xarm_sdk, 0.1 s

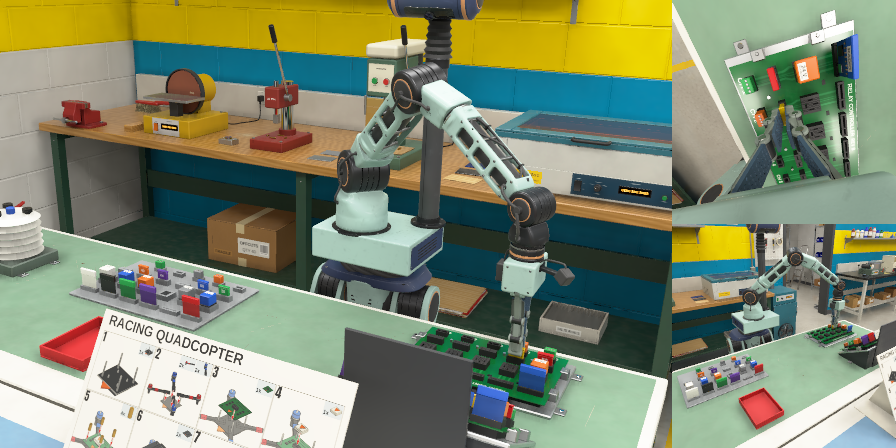R 310 494 64, -1 0 -100, 100 2 -1, 7. Base. Camera 1628 828 744, -83 -47 -32, -50 87 2
arm.set_servo_cartesian([310.3, 493.9, 63.8, -179.7, 0.1, 90.9])
arm.set_gripper_position(45)
base.move(0.0, 0.0, 0.0)

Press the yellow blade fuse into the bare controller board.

arm.set_servo_cartesian([310.3, 493.9, 64.7, -179.7, 0.2, 91.0])
arm.set_gripper_position(144)
base.move(-0.1, -0.1, 0.0)
